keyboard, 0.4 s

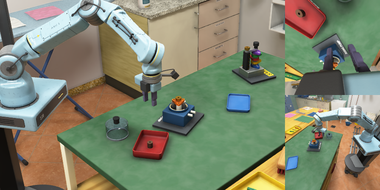R 1 802 1407, 1 100 0, -63 0 78, 37. Base. Camera 920, -2 48 88, 100 5 0

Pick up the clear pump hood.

> a59 f5 s11 q42
